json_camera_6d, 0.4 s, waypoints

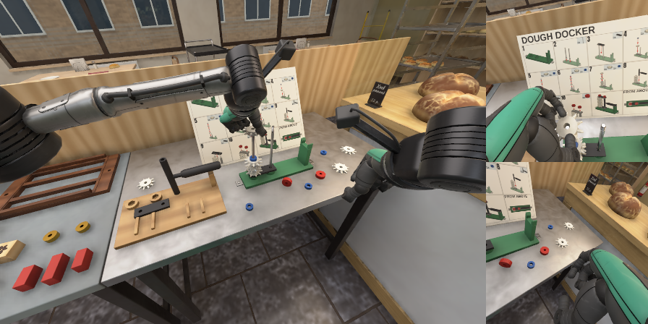R 227 55 374, -16 65 74, 63 -51 58, 18, tips 17 24 107, 17 70 108, 7 44 74, -10 40 66, -22 39 60. L 28 -86 471, 39 50 77, 61 48 -63, 18, tips 16 -24 107, 17 -68 108, 6 -45 63, -10 -42 56, -22 -42 51. Base. Head 10 24. Camera 419, -5 -77 -64
{"right": {"position": [0.227, 0.055, 0.374], "rotation": [-0.756, -0.565, 0.330, 0.634, -0.509, 0.582], "gripper": 0.018, "thumb": [0.017, 0.024, 0.107], "index": [0.017, 0.070, 0.108], "middle": [0.007, 0.044, 0.074], "ring": [-0.010, 0.040, 0.066], "little": [-0.022, 0.039, 0.060]}, "left": {"position": [0.028, -0.086, 0.471], "rotation": [0.688, -0.716, 0.117, 0.609, 0.482, -0.630], "gripper": 0.018, "thumb": [0.016, -0.024, 0.107], "index": [0.017, -0.068, 0.108], "middle": [0.006, -0.045, 0.063], "ring": [-0.010, -0.042, 0.056], "little": [-0.022, -0.042, 0.051]}, "base": [0.000, 0.000, 0.000], "head": [0.174, 0.418]}

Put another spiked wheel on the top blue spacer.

{"right": {"position": [0.227, 0.055, 0.374], "rotation": [-0.757, -0.563, 0.332, 0.634, -0.510, 0.581], "gripper": 0.018, "thumb": [0.017, 0.024, 0.107], "index": [0.017, 0.069, 0.108], "middle": [0.007, 0.044, 0.074], "ring": [-0.010, 0.040, 0.066], "little": [-0.021, 0.039, 0.059]}, "left": {"position": [0.031, -0.037, 0.512], "rotation": [0.692, -0.713, 0.112, 0.603, 0.486, -0.633], "gripper": 0.002, "thumb": [0.016, -0.030, 0.104], "index": [0.019, -0.060, 0.105], "middle": [0.007, -0.045, 0.062], "ring": [-0.011, -0.042, 0.056], "little": [-0.021, -0.041, 0.052]}, "base": [0.000, 0.000, 0.000], "head": [0.172, 0.419]}
